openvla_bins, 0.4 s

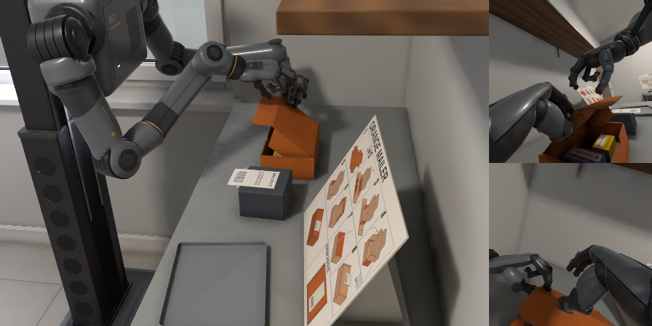R 96 -197 1485, 47 58 67, 88 -30 -36, 52, tips 16 13 123, 27 81 124, 6 81 124, -13 40 67. L 130 -167 1560, -6 89 -45, -43 38 82, 2, tips 16 -38 122, 24 -57 124, 6 -55 120, -14 -43 57. Base. Camera 778, -5 -86 -50

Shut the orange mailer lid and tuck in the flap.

128 128 128 128 128 128 138 128 128 128 128 128 128 128 128 128 128 128 128 128 128 128 128 128 129 0 129 124 125 128 130 127 128 130 126 128 128 127 128 128 128
